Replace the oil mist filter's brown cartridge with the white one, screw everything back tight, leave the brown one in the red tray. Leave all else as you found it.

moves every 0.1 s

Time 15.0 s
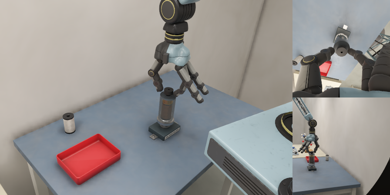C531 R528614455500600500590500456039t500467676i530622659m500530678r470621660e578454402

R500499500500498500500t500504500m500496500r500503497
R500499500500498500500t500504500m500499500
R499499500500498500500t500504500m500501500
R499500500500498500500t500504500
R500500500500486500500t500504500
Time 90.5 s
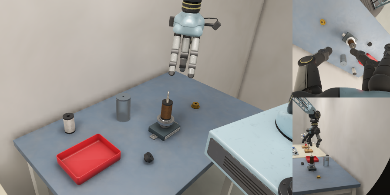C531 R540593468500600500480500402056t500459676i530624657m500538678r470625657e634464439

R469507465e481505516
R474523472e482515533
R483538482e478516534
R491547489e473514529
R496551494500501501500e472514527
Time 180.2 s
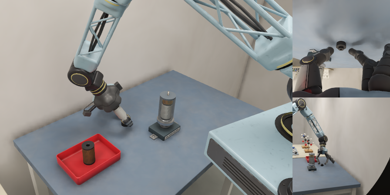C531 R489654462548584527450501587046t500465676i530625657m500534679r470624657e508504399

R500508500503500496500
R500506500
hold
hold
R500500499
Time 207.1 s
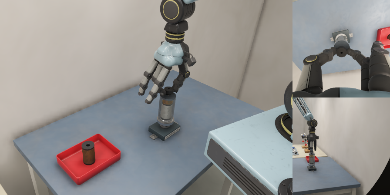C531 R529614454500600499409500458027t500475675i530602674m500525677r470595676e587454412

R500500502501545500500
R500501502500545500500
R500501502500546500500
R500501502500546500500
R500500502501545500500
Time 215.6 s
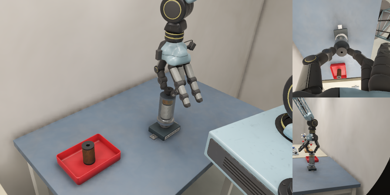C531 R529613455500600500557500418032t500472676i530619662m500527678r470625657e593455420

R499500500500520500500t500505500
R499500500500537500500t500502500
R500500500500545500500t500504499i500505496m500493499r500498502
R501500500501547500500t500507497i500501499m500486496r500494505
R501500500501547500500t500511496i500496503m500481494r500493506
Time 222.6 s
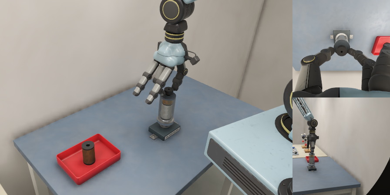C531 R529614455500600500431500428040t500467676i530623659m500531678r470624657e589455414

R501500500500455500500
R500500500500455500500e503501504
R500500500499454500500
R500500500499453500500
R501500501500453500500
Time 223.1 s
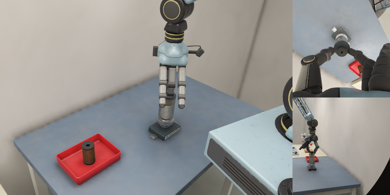C531 R529614455501600500507500400040t500467676i530623659m500531678r470624657e591455418

R501499501500453501500
R500499500500459501500
R500500500500476500500
hold
hold
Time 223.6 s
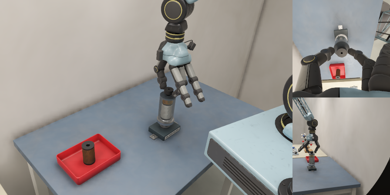C531 R529614455500600500559500420040t500467676i530623659m500531678r470624657e594456420

hold
R500500500t500502500i500502498m500497500
R499500499500501500500t500505500m500495500
R499500499500502500500m500495500
R499500499500502500500t500505500m500495500
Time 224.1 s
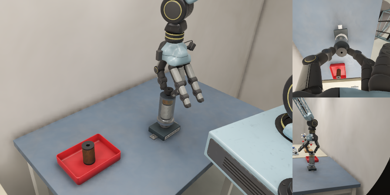C531 R529614455500600500558500418033t500471676i530622659m500527678r470624657e594456420

R499500500500502500500t500505500m500500499
R499500500500505500500t500505500m500501500
R499500500500520500500t500502500m500495499
R500500499500537500500t500505498i500499500m500486497r500497503
R500500499500545500500t500509497i500496503m500480494r500493506
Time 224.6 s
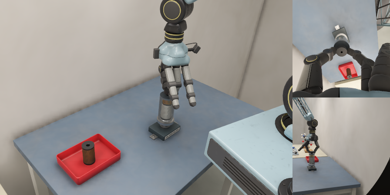C531 R529614455500600500524500403029t500474676i530619662m500526678r470623659e592455419

R500500500500547500500t500510496i500493506m500480493r500493506
R499500500500547500500t500512496i500494504r500492506
R499500500501546500500i500495503m500481494r500492506
R499500500501546500500i500496503r500492506
R499499500500545500500i500492505r500492505
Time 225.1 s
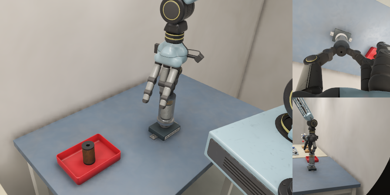C531 R529614455500600500443500418027t500474676i530610669m500525678r470611668e589455415

R499500501500545500500i500493504m500482494r500493505
R499500501500545500500i500497502r500495503
R499500500500545500500i500497501r500496502
R499500500500545500500i500497502r500499500
R499500501500545500500i500498501r500498501
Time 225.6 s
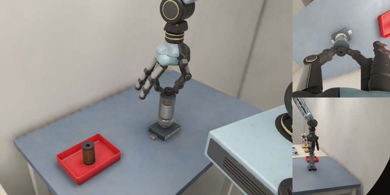C531 R529614455500600500401500485027t500473676i530602673m500524678r470604672e587455412

R499500501500545500500i500497501r500496502
R499500501500545500500i500499500
R499500500501545500500i500498501r500496502
R499500500501545500500i500496502m500483494r500497501
R499500500500545500500
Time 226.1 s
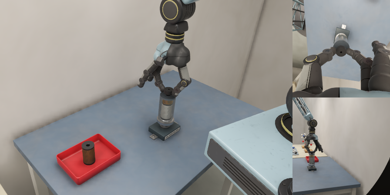C531 R529614454500600500422500562028t500473676i530598675m500524678r470598675e585454409

R499500501500546500500i500498501r500497501
R499500501500545500500i500498500r500497501
R499500500500545500500
R499500501500545500500
R499500501501545500500
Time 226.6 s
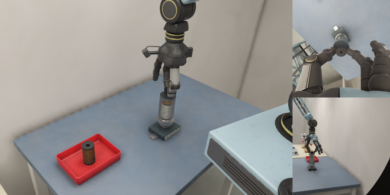C531 R529614455500600500493500600027t500473676i530595676m500524678r470595676e582454407

R499500501501545500500
R499500501500545500500
R499500501500545500500
R499500501500545500500
R499500501501546500500
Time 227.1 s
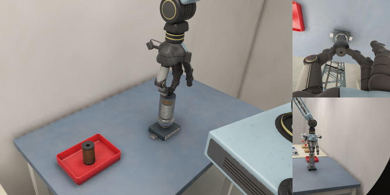C531 R529614454500600500568500573027t500473676i530595676m500524678r470595676e580454404

R499500501501546500500
R499500501500545500500
R499500501500545500500
R499500501500545500500
R500500501501545500500
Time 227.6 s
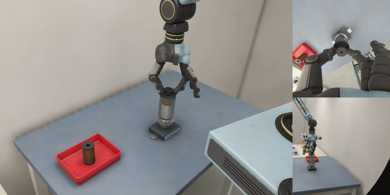C531 R529614454500600500600500500028t500474676i530595676m500525678r470595676e577455401

R500500501500545500500
R500500501500540500500
R500500501500523499500
R500500501500508499500
hold
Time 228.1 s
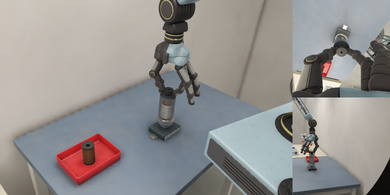C531 R528614455501600500589499455027t500474676i530595676m500525678r470595676e575455399

hold
R500500501500498500500t500508498m500488497
Rt500502499m500497499
R500500501500498500500t500499500m500501500
R500500500500495500500
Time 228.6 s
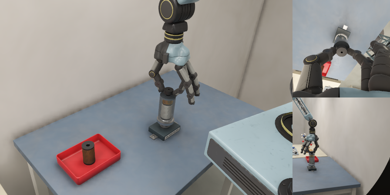C531 R528614455501600500590499457031t500473676i530595676m500527679r470595676e575455399

R500500500500480501500t500499500
R501500500500464501500t500498500m500500499
R501500501500456500500t500496500m500503500
R501500501500454500500t500494500i500512494m500504500r500512494
R500500500500454500500i500517491m500503500r500520489
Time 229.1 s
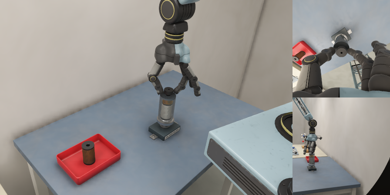C531 R528614455500600500597500523038t500469676i530602673m500530678r470601673e577455401

R501500500500455500500i500517490m500501500r500520488
R500500500500455500500t500499500i500515490r500516489
R500500500500455500500i500513491r500511491
R501500500499455500500i500509493r500507494
R501500500499455500500i500505496
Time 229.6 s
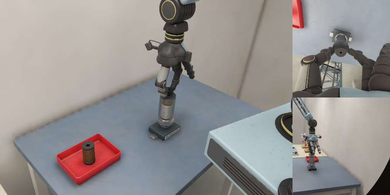C531 R529614455500600500549500587041t500467676i530622659m500531678r470623658e580454404

R500500500500455500500r500502498
R500499500500455500500
R501499500500455500500r500501499
R501500501499455500500
R501500501499455500500
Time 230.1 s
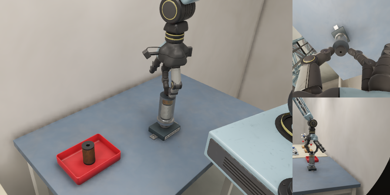C531 R529614455500600500469500595041t500467676i530624657m500531678r470624657e582454407

R500500500499455500500
R500500500500455501500
R501500500500455501500
R501500501500455500500
R501500501500455500500
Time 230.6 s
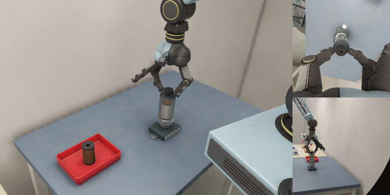C531 R529614455500600500409500542041t500467676i530624657m500531678r470624657e585454410

R500500500500455500500
R500500500499455500500
R500500500499455500500
R500500501500455500500
R501500500500455500500
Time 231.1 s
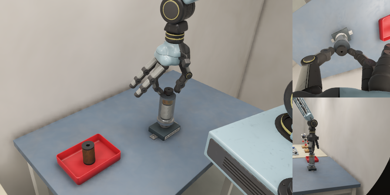C531 R529614455500600500408500461041t500467676i530624657m500531678r470625657e588455413

R501500500500455500500e502500503
R500500500500455500500
R500500500500455500500
R501500500500455500500
R501500501499455500500
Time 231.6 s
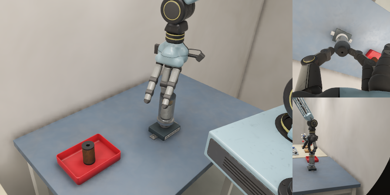C531 R529614455500600500466500406041t500467676i530624657m500531678r470625657e590455415

R500500500500454500500
R500500500500454500500
R500500500500453500500
R500499500500453500500
R501500500500459500500
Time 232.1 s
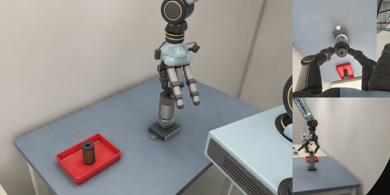C531 R529614455500600500548500412041t500467676i530624657m500531678r470625657e593455419

R501500500500476500500
hold
hold
hold
R499500500t500503500m500497500
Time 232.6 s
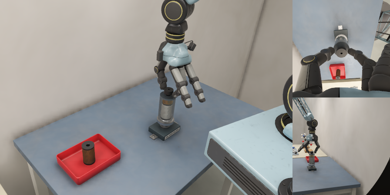C531 R529614455500600501559500419040t500467676i530624657m500531678r470625657e594456420

R499499499500501500500t500505500m500495500
R499499499500502500500t500505500m500495500
R499499499500502500500t500505500m500495500
R498500500500502500500t500505500m500494500
R498500500500505500500t500505500m500499500
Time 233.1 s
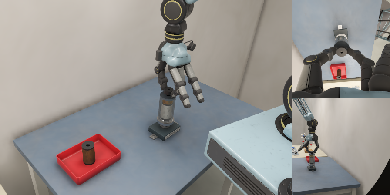C531 R529614455501600501556500417030t500473676i530624657m500527679r470625657e594456420

R499500500500520500500t500502499m500494498r500499501
R499500499500537500500t500506497i500497503m500487495r500494505
R499500499500546500500t500510496i500493506m500480493r500493506
R499499500500547500500i500492506r500492506
R499499500500547500500t500511497i500492506r500492506
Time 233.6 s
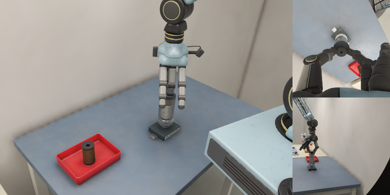C531 R529614455501600500491500400028t500474675i530617663m500525678r470617663e591455418

R499499500501547500500i500492506r500492506
R499499501501546500500i500492505r500492505
R498499501500545500500i500492505r500492505
R498499501500545500500t500511496i500492505r500492505
R499499501501546500500i500492505r500492505
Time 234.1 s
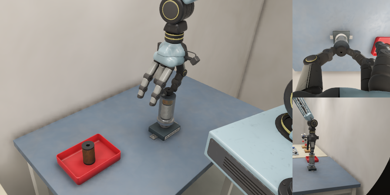C531 R529614454501600499420500440027t500473676i530605671m500524678r470605671e588455414

R499499501501546500500i500492505r500492504
R499499501500546500500i500494503r500493503
R499499501500545500500r500494503
R499499501501545500500
R499499501501546500500i500497501
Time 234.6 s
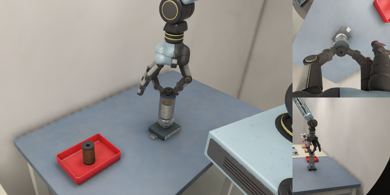C531 R529614454500600500402500517028t500473676i530598675m500524678r470595676e586454411

R499499501501546500500
R499499501500545500500
R499499501500545500500
R499499501501546500500
R499499501501546500500
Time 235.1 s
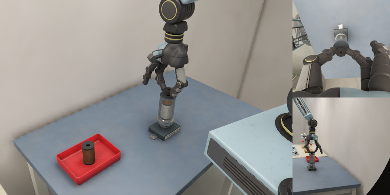C531 R528614454500600500446500584027t500473676i530595676m500524678r470595676e583454408

R500499501501545500500
R500499501500545500500
R499499500500545500500
R499500500501545500500
R500499500501545500500
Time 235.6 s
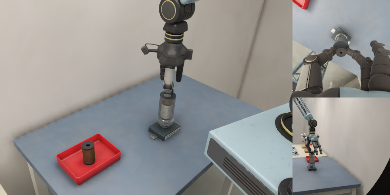C531 R528614455500600500525500597027t500473675i530595676m500524678r470595676e581454406

R499499500501546500500
R499500500500546500500
R499499500500545500500
R499499500501545500500
R499499500501545500500
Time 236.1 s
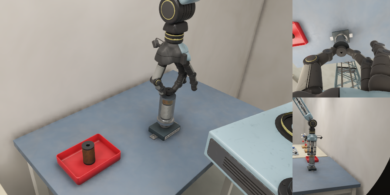C531 R528614455500600500588500547028t500474675i530595676m500525678r470595676e578455403

R499499500500545500500
R499499500500545500500
R499499500501545500500
R499499500501545500500
R499499500500540500500
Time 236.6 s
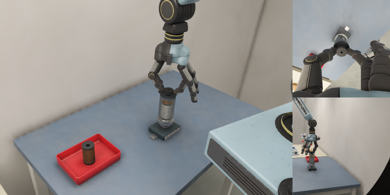C531 R528614455500600500593500462028t500474675i530595676m500525678r470595676e575455399

R499499500500524500500
hold
hold
R500500500500500500500
hold
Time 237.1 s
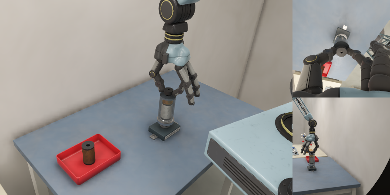C531 R529614455501600500589500455027t500474675i530595676m500525678r470595676e574455399

hold
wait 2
R499499500500499500500t500505498m500490497
R499499500500497501500t500499500m500499500
Rm500501500
R499499500500495500500t500499500
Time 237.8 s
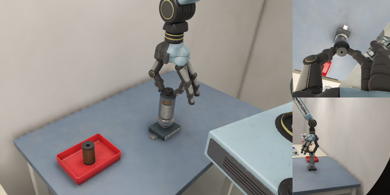C531 R528614455500600500591500458031t500473675i530595676m500528679r470595676e575455399

R499500500500481500500t500499500
R500500500500464500500t500498500m500500499
R501500501500456500500t500496500m500503499
R501500501500455500500t500496500
R501501500500455500500i500502499r500502499
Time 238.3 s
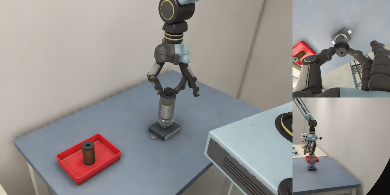C531 R528614455500600501597500523038t500470675i530595676m500531678r470595676e577455401

R501500500499455500500t500498500i500515492m500501500r500516492
R501500500499454500500t500498500i500517491r500520488
R500500500500454500500i500516490r500520487
R501500500500455500500i500515489r500511491
R501500500500455500500i500512490r500510492
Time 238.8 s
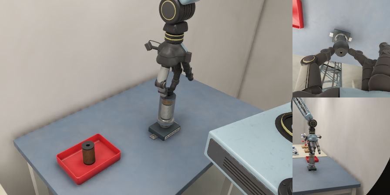C531 R529614455500600501549499587040t500467675i530618662m500531678r470617664e580454404

R500500501499455500500i500509493r500509492
R500500500499455500500r500508493
R501500500499455500500r500505496
R501500500500455501500r500504496
R501499501500455501500r500501498
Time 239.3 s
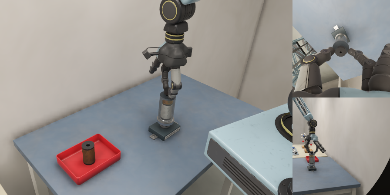C531 R529614455500600500469500595040t500467675i530624657m500531678r470624657e582454407

R500499500500455500500r500501499
R500500500499455500500
R500501500499455500500
R501500501500455500500
R501500501500455500500
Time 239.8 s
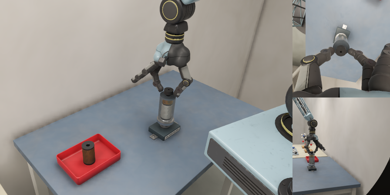C531 R529614455500600500409500541040t500467675i530624657m500531678r470625656e585454410

R501500500500455500500
R501500500500455500500
R501500500500455500500
R500500500499455500500
R500500501499455500500
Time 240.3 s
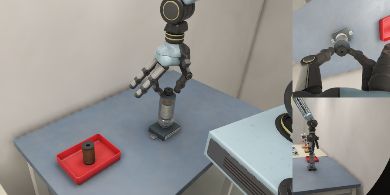C531 R529614455500600500408500461040t500467675i530624657m500531678r470625657e587455413

R500500501500455500500
R501500500500455500500
R501500500500454500500
R501500501500454500500
R501500500500454500500
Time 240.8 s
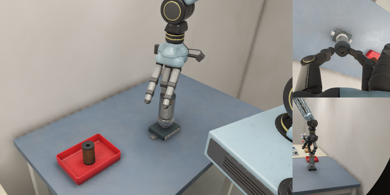C531 R529614455500600500467500406040t500467675i530624657m500531678r470625657e590455417

R500500500499456500500
R500500500499470500500
hold
hold
hold
Rm500499500
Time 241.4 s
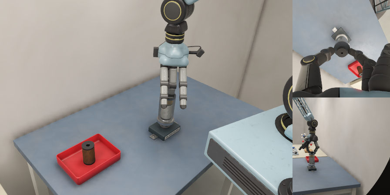C531 R529614455501600500501500400040t500467675i530624657m500531678r470625657e592455419

R499499500500501500500t500504500m500496500
R499499499500502500500
R499499499500502500500t500504500m500496500
R499499500500502500500t500504500m500495500
R499499500500505500500t500504500
